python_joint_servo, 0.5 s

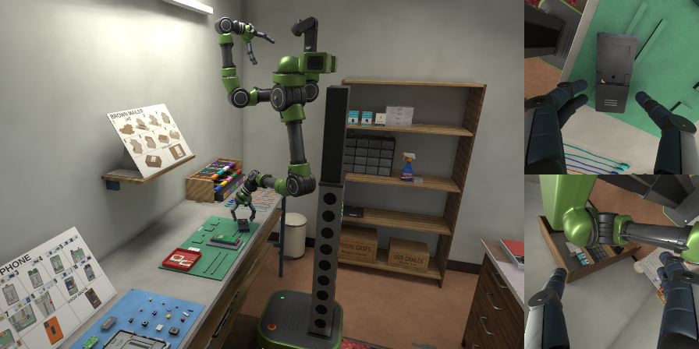R joints -34 80 95 7 101 -3, 306 -111 1761, -57 -42 -71, 50 51 -70, 126, tips 0 -75 146, 12 74 147, -12 74 147. L joints -38 -22 107 -38 -68 -107, 338 103 909, 0 0 -100, 91 42 0, 68, tips 0 43 146, 12 -42 146, -12 -41 146. Torso joints 823. Base. Camera -202 1627 1694, 26 -91 -31, -96 -28 2
right.servo_j([-0.594, 1.392, 1.660, 0.121, 1.755, -0.057])
right.gripper.move(0.126)
right.move_thumb(0.000, -0.075, 0.146)
right.move_index(0.012, 0.074, 0.147)
right.move_middle(-0.012, 0.074, 0.147)
left.servo_j([-0.666, -0.383, 1.860, -0.671, -1.195, -1.875])
left.gripper.move(0.068)
left.move_thumb(0.000, 0.043, 0.146)
left.move_index(0.012, -0.042, 0.146)
left.move_middle(-0.012, -0.041, 0.146)
torso.move(0.823)
base.move(0.000, 0.000, 0.000)

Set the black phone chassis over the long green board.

left.servo_j([-0.662, -0.378, 1.834, -0.673, -1.175, -1.864])
left.move_index(0.012, -0.042, 0.147)
left.move_middle(-0.012, -0.042, 0.146)
